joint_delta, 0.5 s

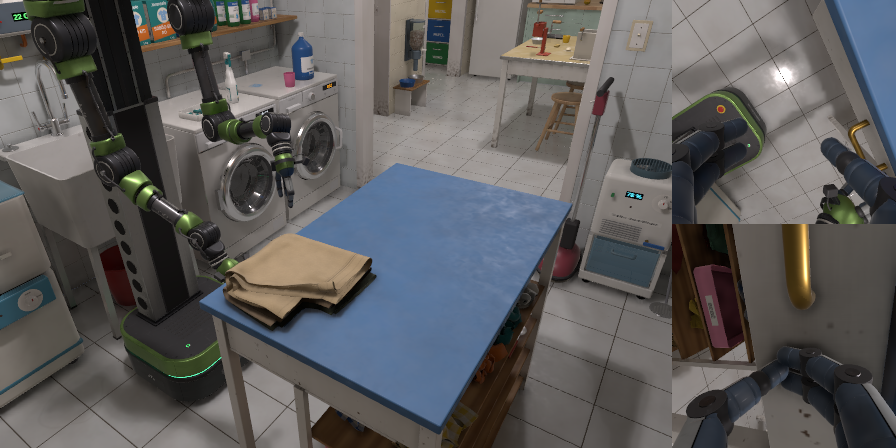R joints -8 4 61 -10 -31 16, 634 -169 756, 96 -1 -26, 26 0 96, 0, tips 0 -5 143, 12 3 145, -12 3 145. L joints -10 5 105 17 -73 155, 537 105 917, 0 -1 -100, 81 -59 0, 63, tips 0 41 146, 12 -39 147, -12 -39 147. Torso joints 690. Base. Camera 1483 -950 1638, -50 70 -51, 82 57 -3

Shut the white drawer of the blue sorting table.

R504536455501511496500t500499500i500502501m500502501 L500501499500500500501t500500500m500500500 B500500500
